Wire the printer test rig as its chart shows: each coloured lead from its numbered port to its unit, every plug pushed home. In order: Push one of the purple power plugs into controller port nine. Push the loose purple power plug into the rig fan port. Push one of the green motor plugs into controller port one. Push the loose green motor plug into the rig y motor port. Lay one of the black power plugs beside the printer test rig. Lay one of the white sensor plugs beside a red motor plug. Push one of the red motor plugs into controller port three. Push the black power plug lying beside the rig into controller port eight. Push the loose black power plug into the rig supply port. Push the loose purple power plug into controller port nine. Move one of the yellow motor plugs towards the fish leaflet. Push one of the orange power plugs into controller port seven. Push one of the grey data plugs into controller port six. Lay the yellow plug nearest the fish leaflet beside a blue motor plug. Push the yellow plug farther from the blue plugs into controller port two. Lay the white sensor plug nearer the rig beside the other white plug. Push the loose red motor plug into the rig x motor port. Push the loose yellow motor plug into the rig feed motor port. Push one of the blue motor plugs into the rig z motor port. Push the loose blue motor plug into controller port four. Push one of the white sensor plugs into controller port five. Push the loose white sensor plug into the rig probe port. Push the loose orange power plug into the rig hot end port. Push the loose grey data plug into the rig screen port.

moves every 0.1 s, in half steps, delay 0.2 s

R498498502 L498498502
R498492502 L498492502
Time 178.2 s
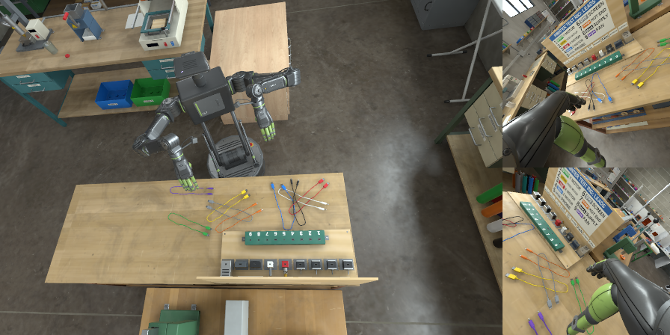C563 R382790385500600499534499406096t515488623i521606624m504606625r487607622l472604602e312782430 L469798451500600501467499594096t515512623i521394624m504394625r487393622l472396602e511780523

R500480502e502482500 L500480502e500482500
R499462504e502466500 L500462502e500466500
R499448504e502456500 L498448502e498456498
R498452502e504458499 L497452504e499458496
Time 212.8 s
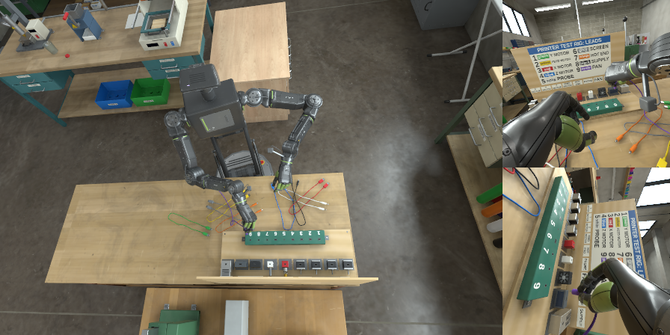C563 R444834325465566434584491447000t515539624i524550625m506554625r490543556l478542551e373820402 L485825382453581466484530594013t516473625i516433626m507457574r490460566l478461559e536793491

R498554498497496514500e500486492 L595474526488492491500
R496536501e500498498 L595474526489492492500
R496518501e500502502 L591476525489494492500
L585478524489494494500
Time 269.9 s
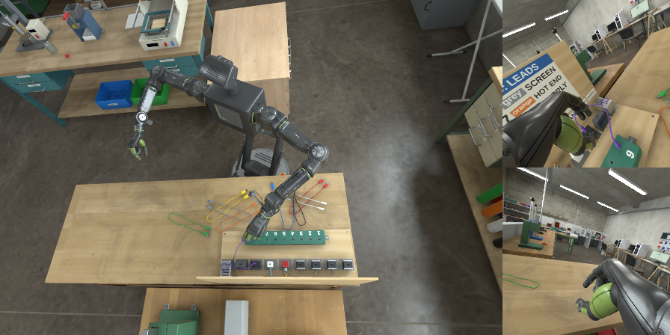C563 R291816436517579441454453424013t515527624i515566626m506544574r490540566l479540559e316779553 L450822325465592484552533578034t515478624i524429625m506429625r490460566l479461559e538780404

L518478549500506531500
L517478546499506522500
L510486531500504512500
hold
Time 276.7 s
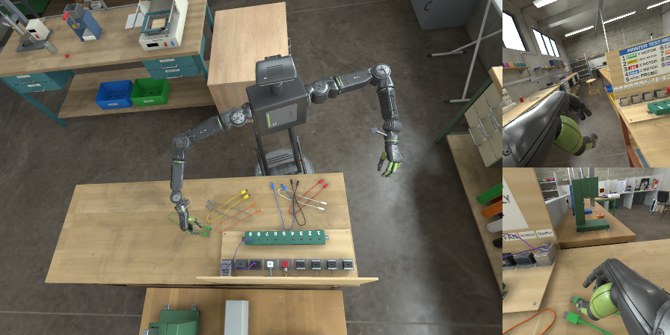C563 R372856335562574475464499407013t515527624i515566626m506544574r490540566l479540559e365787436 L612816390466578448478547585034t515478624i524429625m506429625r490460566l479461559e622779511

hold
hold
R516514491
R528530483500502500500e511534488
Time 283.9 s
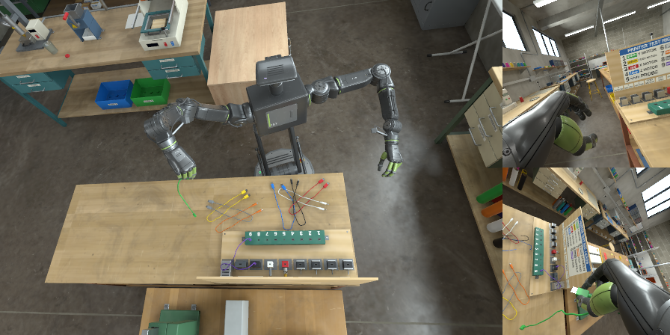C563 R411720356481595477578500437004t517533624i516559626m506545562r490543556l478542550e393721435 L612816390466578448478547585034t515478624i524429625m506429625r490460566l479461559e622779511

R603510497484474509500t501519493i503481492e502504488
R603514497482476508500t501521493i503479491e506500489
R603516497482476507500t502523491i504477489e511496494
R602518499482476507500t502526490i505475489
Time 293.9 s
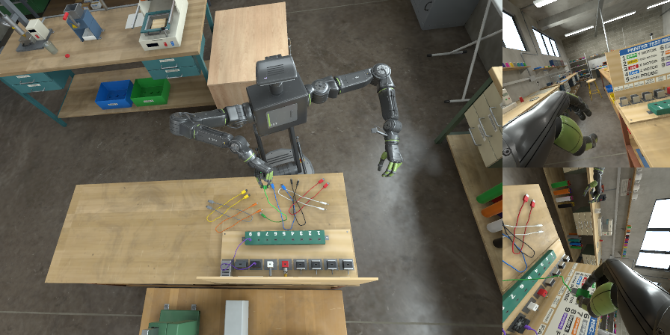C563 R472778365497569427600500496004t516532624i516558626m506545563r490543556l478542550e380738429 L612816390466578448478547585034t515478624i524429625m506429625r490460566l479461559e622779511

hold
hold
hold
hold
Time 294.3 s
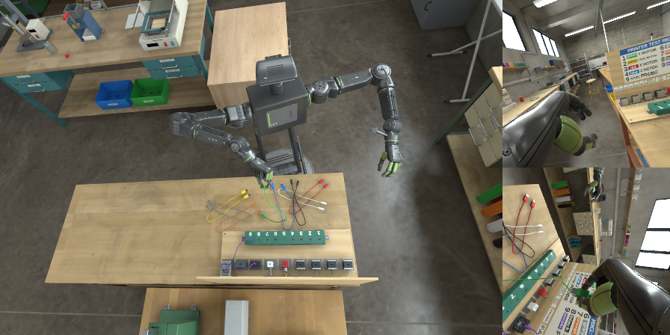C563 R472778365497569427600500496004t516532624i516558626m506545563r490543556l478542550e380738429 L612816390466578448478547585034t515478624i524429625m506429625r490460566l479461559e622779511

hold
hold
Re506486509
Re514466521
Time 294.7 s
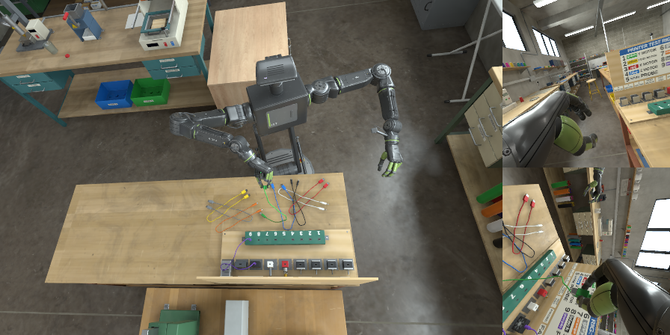C563 R472778365497569427600500496004t516532624i516558626m506545563r490543556l478542550e380738429 L612816390466578448478547585034t515478624i524429625m506429625r490460566l479461559e622779511

Re521454529
Re526450532
Re530448533
Re534448532
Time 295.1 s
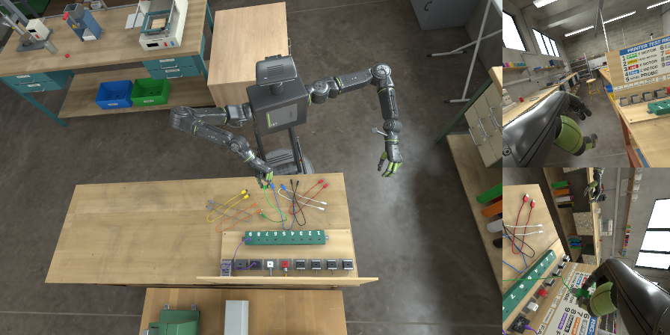C563 R472778365497569427600500496004t516532624i516558626m506545563r490543556l478542550e383732433 L612816390466578448478547585034t515478624i524429625m506429625r490460566l479461559e621779511

Re538452532
R489502502e519474524
R471506504e481510514
R445514509498500500500e444544515
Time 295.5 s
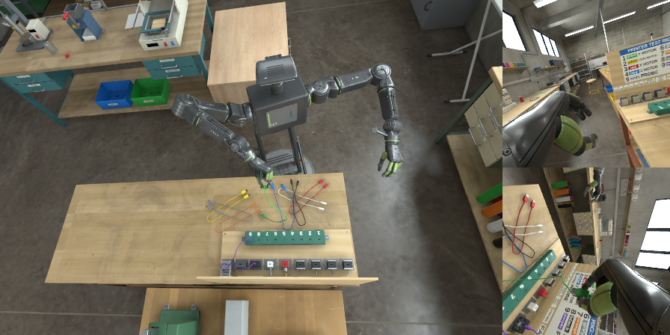C563 R472778365497568427600500496004t516532624i516558626m506545563r490543556l478542550e390721440 L612816390466578448478547585034t515478624i524429625m506429625r490460566l479461559e622779511

R416522513e415578527
R405528517498500500500e407602536
R410532518t502513496i502488496e417610536
R421536516498500502500t502515495i503485495e435604538
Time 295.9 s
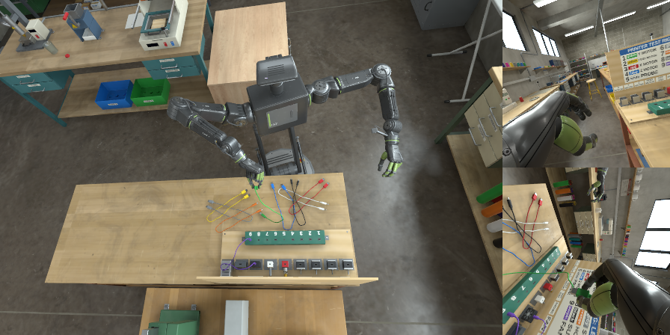C563 R459782367498568426600500497004t516532624i516558626m506545563r490543556l478542550e379729444 L612816390466578448478547585034t515478624i524429625m506429625r490460566l479461559e622779511

R436552513t502518494i503482493e455582538
R449574510498500502500t502520493i503480492e478542538
R478588506t502522492i503478491e494516509
R513592505500498502500t502523491i504477490e490550469
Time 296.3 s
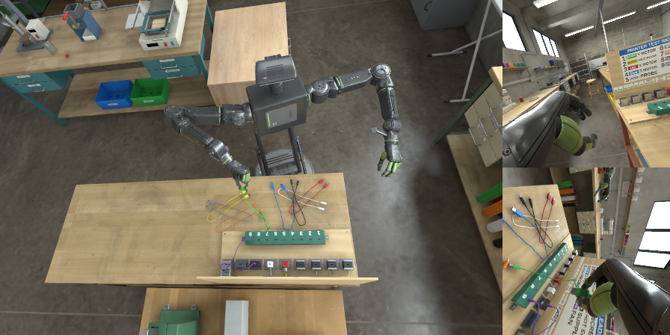C563 R443794370499566425600499498003t516533624i516558626m506545563r490543556l478542550e364753454 L611816391466578448478547585034t515478624i524429625m506429625r490460566l479461559e621779511

R548578504500498502500t502521492i501478490e485608434
R566552499t506518494i495480491
R570532496t509518494e521680408
R575522495496500501500t509514496i496484494e552674409
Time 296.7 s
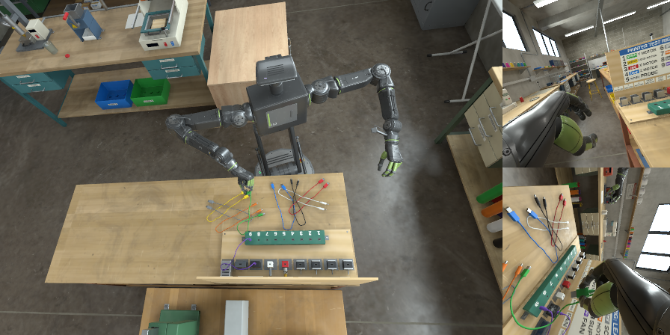C563 R451811370499566425600500499002t512534624i522557626m506545563r490543556l478542550e362774442 L612816391466578448478547585034t515478624i524429625m506429625r490460566l479461559e622779511

R584512497t508511497i495488495
R593508495498500500500t506510497i496488495
R602504491498500500500t502512497i500488496
R606502489t499512496i501489496
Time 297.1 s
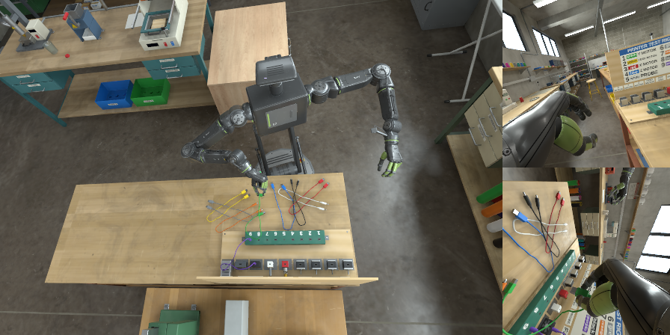C563 R466815369499565424600500499004t520533625i517558626m506545562r490543556l478542550e371801428 L612816390466578448478547585034t515478624i524429625m506429625r490460566l479461559e621779511

R604502489498498500500t499515495i502487495
R603504487496498499500t499517494i503484494
R601506484t499519494i503481493
R600510480498498500500t500521493i504479492
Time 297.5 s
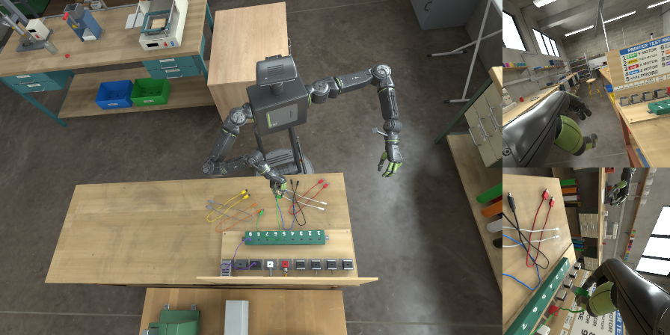C563 R492816365499563423600501499003t520533624i516558626m506545563r490543556l478542550e402819406 L612816390466578448478547585034t515478624i524429625m506429625r490460566l479461559e621779511

R599516476498498500500t500522491i505477490
R597520473496498499500
R596522471
R593526464t499522492
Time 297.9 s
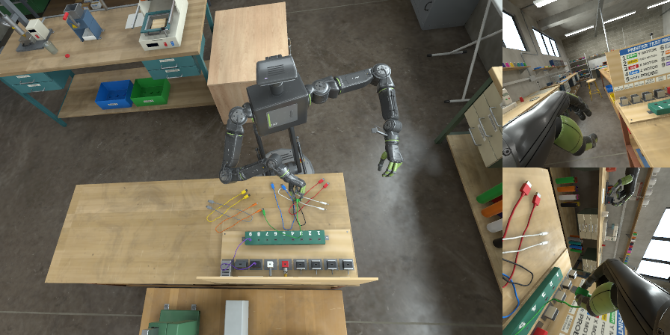C563 R514819360499562422600501500003t519534624i515558626m506545562r490543556l478542550e424822400 L612816390466578448478547585034t515478624i524429625m506429625r490460566l479461559e621779511

R587528457498498498500
R573532442496498497500e557490491
R556532426e543480489
R524532413498498500500
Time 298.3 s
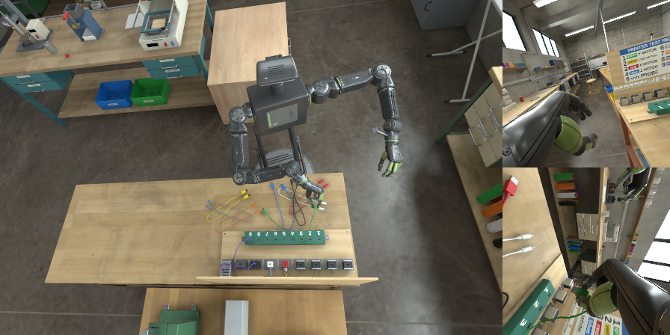C563 R532824352500561421600501501003t519533624i516558626m506545562r490543556l478542550e438822398 L612816390466578448478547585034t515478624i524429625m506429625r490460566l479461559e621779511

R493530405
R475540405496498497500
R469554414
R474564439496498497500
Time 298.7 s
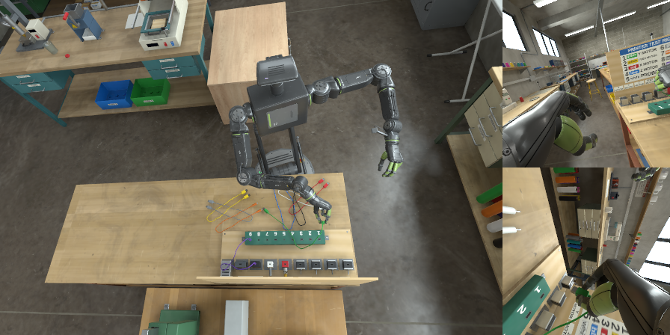C563 R537831333500560420600502501003t518533624i516558626m506545562r490543556l478542550e444818396 L612816390466578448478547585034t515478624i524429625m506429625r490460566l479461559e621779511

R483564466
R490554488t498521492i504478491
R495538497t498514495i503485494
R496520501t498510497i502489496
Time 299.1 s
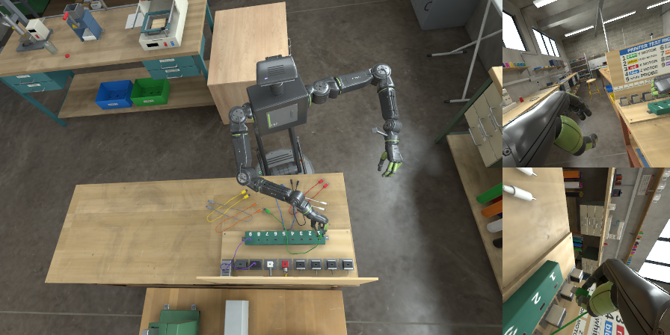C563 R534846322501559419600501502003t518533624i516558626m506545562r490543556l478542550e444820397 L612816390466578448478547585034t515478624i524429625m506429625r490460566l479461559e621779511

Ri499488496
Rt502510497
Rt502511497
hold
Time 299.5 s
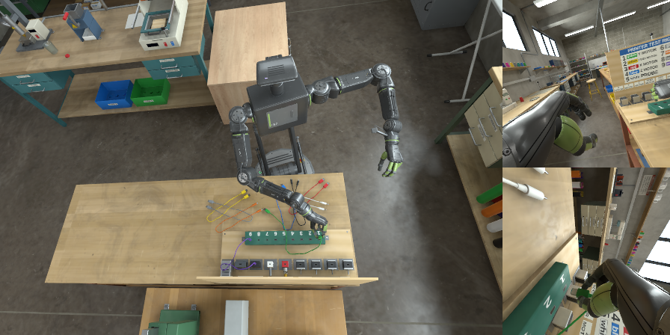C563 R534849322501558419600501502004t515533624i516559626m506545562r490543556l478542550e444821398 L612816390466578448478547585034t515478624i524429625m506429625r490460566l479461559e621779511

hold
R496498501
R496500501t502514496i502486495
R498506502499500496500
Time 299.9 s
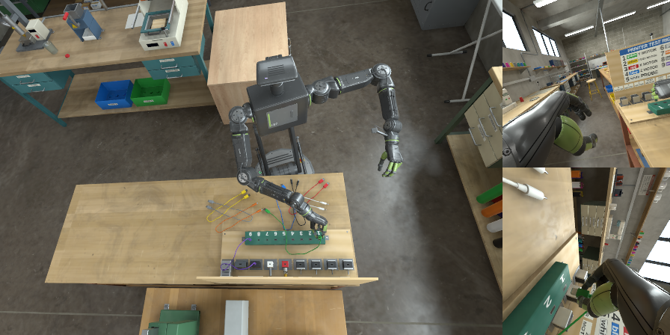C563 R533849322501558419600501502004t515532624i516558626m506545562r490543556l478542550e444821398 L612816390466578448478547585034t515478624i524429625m506429625r490460566l479461559e621779511

R498510502499500494500
R498512502500500492500
R498510502499500494500
R498506502
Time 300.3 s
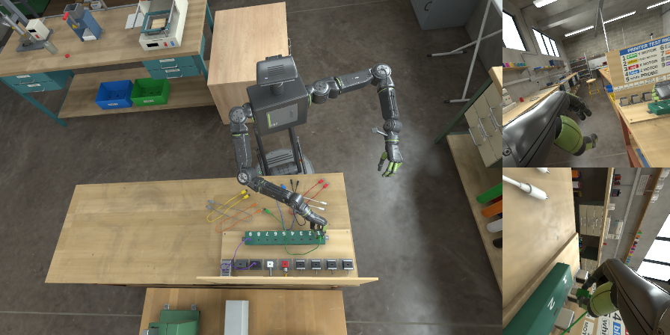C563 R533850322503558419600498502004t516533624i516558626m506545562r490543556l478542550e443823399 L612816390466578448478547585034t515478624i524429625m506429625r490460566l479461559e621779511

hold
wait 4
R499496504
hold
R498496502
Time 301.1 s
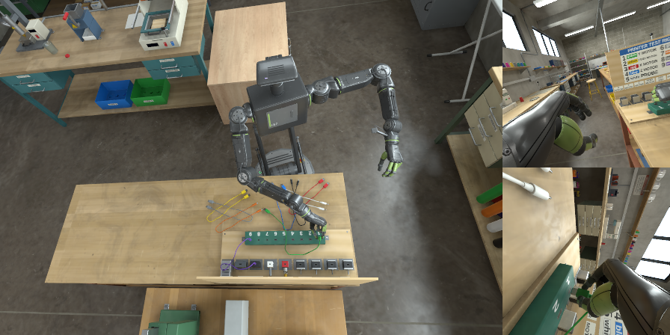C563 R534852322504558419600496502004t516533624i516558626m506545562r490543556l478542550e443824400 L612816390466578448478547585034t515478624i524429625m506429625r490460566l479461559e621779511

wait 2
R498498502
R498500502500500502500
R498504502
R498506502
R495510503
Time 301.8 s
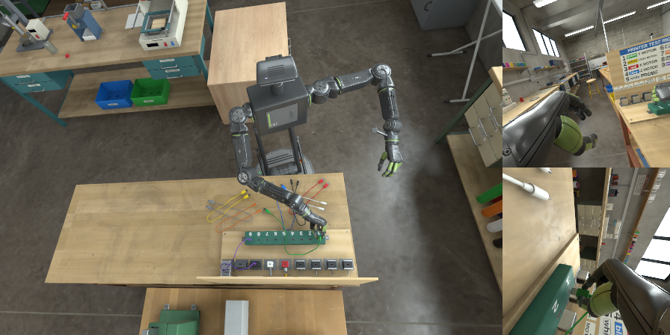C563 R534852322504558418600497502004t516533624i516558626m506545562r490543556l478542550e443824400 L612816390466578448478547585034t515478624i524429625m506429625r490460566l479461559e621779511

R493510503
hold
R494504501t503517494i503482493
Rt504520493i504479491
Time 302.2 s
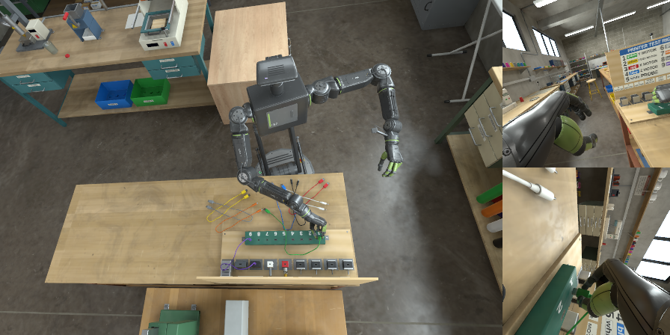C563 R533854322504557418600496503004t515533624i516559626m506545562r490543556l478542550e443825400 L612816391466578448478547585034t515478624i524429625m506429625r490460566l479461559e621779511

Rt504523492i505477490
Rt504525490i505474488
R494504501t504529487i506471485
R494512501
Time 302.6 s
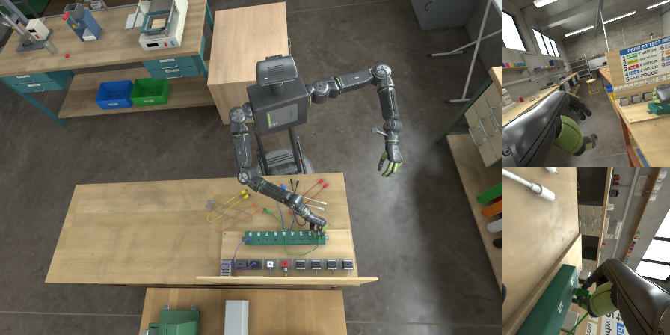C563 R533854322504557418600496503003t516533624i516558626m506545562r490543556l478542550e443825400 L612816390466578448478547585034t515478624i524429625m506429625r490460566l479461559e621779511

R492520500
R492526500t504528488
R490528500
R490534500
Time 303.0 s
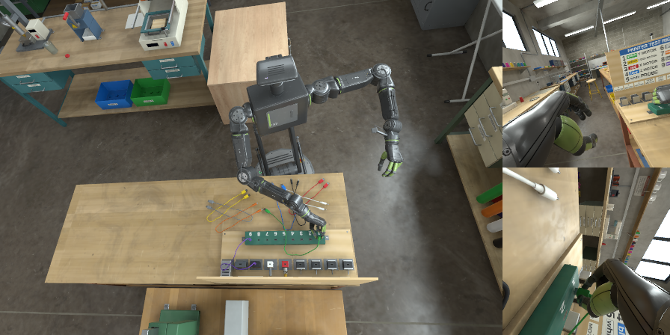C563 R533855322505557418600496503002t516534624i516559626m506545563r490543556l478542550e443825401 L612816391466578448478547585034t515478624i524429625m506429625r490460566l479461559e621779511

R490538498
R490536498t504528488
R490526500
R492514498
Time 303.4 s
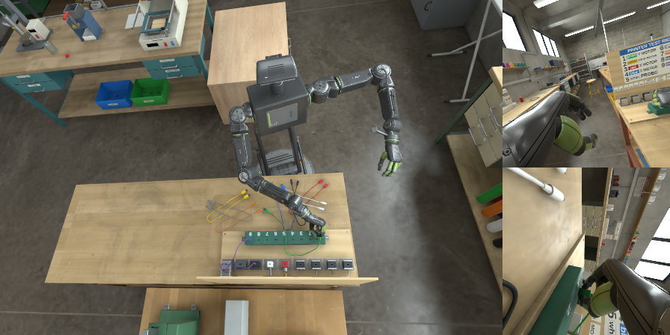C563 R533857322505556418600495503002t513535624i516559626m506545563r490543556l478542550e444826401 L612816391466578448478547585034t515478624i524429625m506429625r490460566l479461559e622779511

R496500497
R498494498
R500490500
R500490500
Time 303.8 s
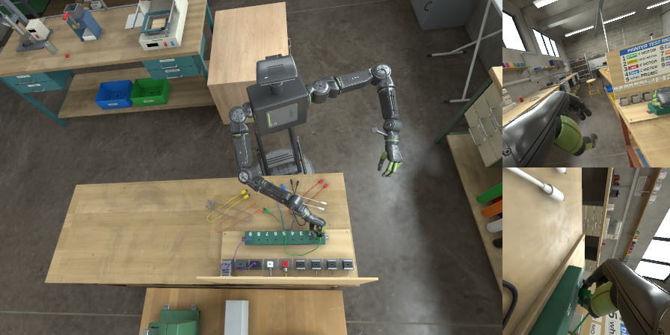C563 R533857322504557418600496503002t513535624i516559626m506545563r490543556l478542550e444826401 L612816391466578448478547585034t515478624i524429625m506429625r490460566l479461559e622779511

hold
hold
R498494502t502521492i504477490
R498496500500500500500t500507498i501492498
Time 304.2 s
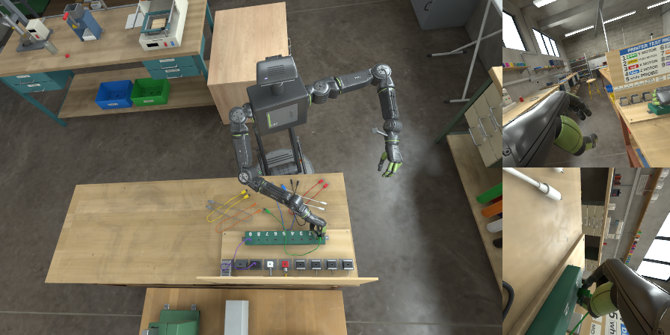C563 R533856322504558419600497502002t514535624i516559626m506545563r490543556l478542550e444825400 L612816390466578448478547585034t515478624i524429625m506429625r490460566l479461559e621779511

Rt500499500i500501500
R498494502t500497500i500503500
R496492507t500496500i500505500
R497488514t500488500i500513499m500499505r500498504l500499503
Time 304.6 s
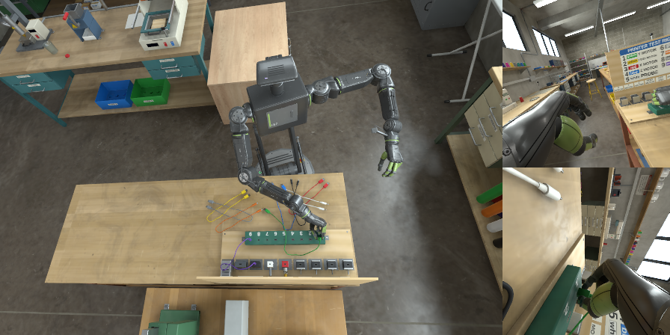C563 R533856322504558419600497502005t515532624i516560626m506545563r490543556l478542550e444825400 L612816391466578448478547585034t515478624i524429625m506429625r490460566l479461559e621779511

R496478528t500490500i499510499m500499504r500499503
R496460538t500494500m500499507r500498507l501498506
R495444542i499501500m500499507r500500504l501499503
R495430536502502500500m500500506r500500504
